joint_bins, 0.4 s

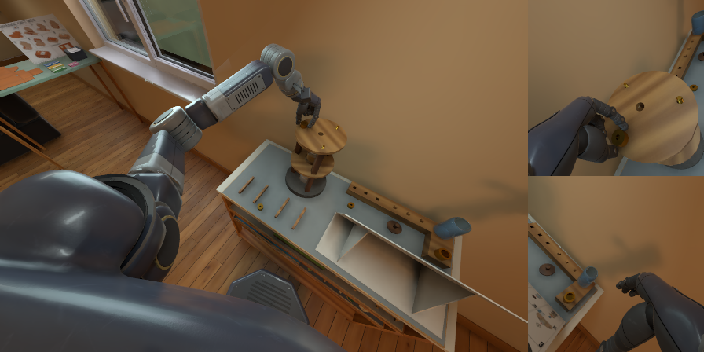R joints 86 57 -37 82 61 -95 -30, 392 -572 300, 0 0 -100, 100 0 0, 96, tips 15 -12 123, 21 106 124, 4 106 125, -13 107 122, -28 104 102. L joints 28 79 -65 69 74 -72 -7, 625 96 322, 0 0 -100, -74 68 0, 4, tips -2 -33 124, 31 -59 126, 7 -45 69, -10 -42 62, -21 -41 56. Torso joints 654. Base. Head 23 55. Camera 100 27 724, 53 23 -82, 39 -92 0

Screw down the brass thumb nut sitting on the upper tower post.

128 128 128 128 128 128 128 255 128 128 128 128 128 128 128 128 128 128 128 128 128 128 128 128 128 128 128 128 128 128 45 141 133 128 116 123 128 128 128 128 128 128 128 128 128 128 128 128 128 128 128 128
